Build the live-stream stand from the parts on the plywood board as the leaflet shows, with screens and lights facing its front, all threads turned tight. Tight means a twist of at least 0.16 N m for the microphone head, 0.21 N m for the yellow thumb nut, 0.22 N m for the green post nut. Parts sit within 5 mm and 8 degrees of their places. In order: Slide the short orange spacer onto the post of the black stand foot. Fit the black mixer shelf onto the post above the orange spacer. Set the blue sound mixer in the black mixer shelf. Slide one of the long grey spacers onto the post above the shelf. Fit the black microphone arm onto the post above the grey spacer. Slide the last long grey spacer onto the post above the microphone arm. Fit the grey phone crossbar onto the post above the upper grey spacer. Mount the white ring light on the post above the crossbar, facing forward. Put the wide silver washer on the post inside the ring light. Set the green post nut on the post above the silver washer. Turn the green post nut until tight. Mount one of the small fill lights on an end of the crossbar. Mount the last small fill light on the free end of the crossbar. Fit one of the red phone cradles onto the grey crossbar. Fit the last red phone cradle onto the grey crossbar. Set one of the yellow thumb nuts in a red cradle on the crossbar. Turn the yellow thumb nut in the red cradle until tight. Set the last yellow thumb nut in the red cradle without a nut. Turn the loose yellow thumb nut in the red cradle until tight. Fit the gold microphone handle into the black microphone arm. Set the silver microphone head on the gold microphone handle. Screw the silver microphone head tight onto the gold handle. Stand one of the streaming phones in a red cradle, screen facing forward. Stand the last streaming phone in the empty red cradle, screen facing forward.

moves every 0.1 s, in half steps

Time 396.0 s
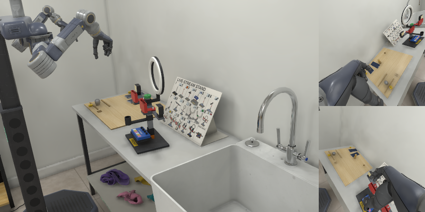C521 R417583667486598510559500581055t515512624i523582626m506582625r490540566l478539559e367574590 L338584812501598482400500494062t515505624i515401626m506456574r490460566l479460559e253583814

B500538504
B500534504
B499530504
B499527503
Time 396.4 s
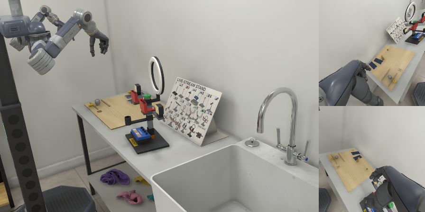C521 R410583682486598510558501582055t515512624i523582626m506582625r490540566l478539559e361574604 L329584826501598482400500492062t515505624i515401626m506456574r490460566l479460559e244583827

B500524503
B500520503
B500516502
B500513501
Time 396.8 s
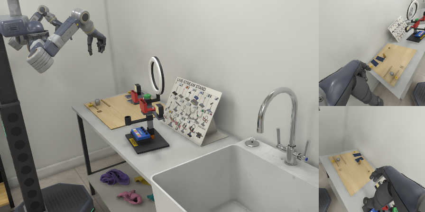C521 R406583690486598510557500582055t515512624i523582626m506582625r490540566l478539559e358574613 L324584833501598482400500492062t515505624i515401626m506456574r490460566l479460559e239583835

B500509501
B500505501
hold
hold
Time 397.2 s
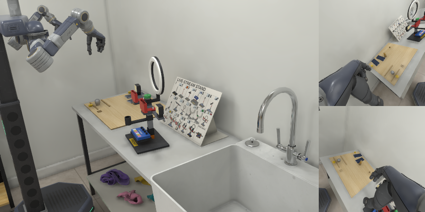C521 R404583693486598509557500582055t515512624i523582626m506582625r490540566l478539559e356574615 L322584836501598482400500491062t515505624i515401626m506456574r490460566l479460559e237583837

hold
hold
hold
hold
